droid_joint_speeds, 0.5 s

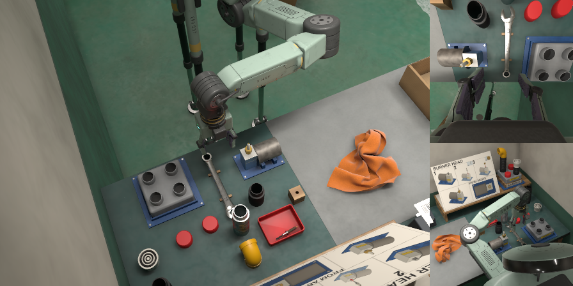R joints -23 109 78 98 70 98 98, 651 -244 169, 0 -1 -100, 4 -100 1, 68. Torso joints 586. Camera 1213 -384 1184, -49 12 -87, 35 93 -7

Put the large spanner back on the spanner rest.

[-0.05, 0.04, -0.08, 0.05, -0.07, 0.04, -0.04, 0.33, 0.000]
